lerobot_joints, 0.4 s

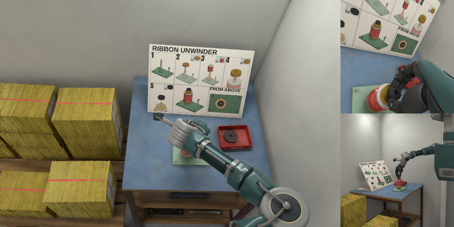R joints 105 62 -113 109 55 -75 91, 564 -294 959, 1 1 -100, 82 -58 1, 22, tips 15 27 124, 23 64 125, 6 64 125, -10 43 56, -22 42 51. Torso joints 679. Base. Camera 86 -192 1821, 56 -2 -83, 1 -100 4
{"j1.pos": 105.1, "j2.pos": 61.6, "j3.pos": -113.4, "j4.pos": 109.4, "j5.pos": 55.0, "j6.pos": -74.8, "j7.pos": 90.7, "grip.pos": 23, "thumb_x.pos": 14.9, "thumb_y.pos": 27.2, "thumb_z.pos": 124.2, "index_x.pos": 23.2, "index_y.pos": 64.3, "index_z.pos": 125.0, "middle_x.pos": 6.2, "middle_y.pos": 64.5, "middle_z.pos": 124.6, "ring_x.pos": -10.1, "ring_y.pos": 42.7, "ring_z.pos": 55.6, "little_x.pos": -22.0, "little_y.pos": 41.9, "little_z.pos": 50.8, "t1.pos": 679.3, "forward.pos": 0.0, "left.pos": 0.0, "turn_left.pos": 0.0}

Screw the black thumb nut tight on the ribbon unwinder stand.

{"j1.pos": 99.7, "j2.pos": 46.2, "j3.pos": -108.5, "j4.pos": 93.1, "j5.pos": 68.6, "j6.pos": -103.7, "j7.pos": 132.8, "grip.pos": 8, "thumb_x.pos": 15.9, "thumb_y.pos": 41.9, "thumb_z.pos": 120.2, "index_x.pos": 22.6, "index_y.pos": 59.1, "index_z.pos": 123.6, "middle_x.pos": 6.0, "middle_y.pos": 59.2, "middle_z.pos": 122.6, "ring_x.pos": -10.6, "ring_y.pos": 42.2, "ring_z.pos": 56.1, "little_x.pos": -21.6, "little_y.pos": 41.9, "little_z.pos": 50.7, "t1.pos": 682.2, "forward.pos": 0.0, "left.pos": 0.0, "turn_left.pos": 0.0}
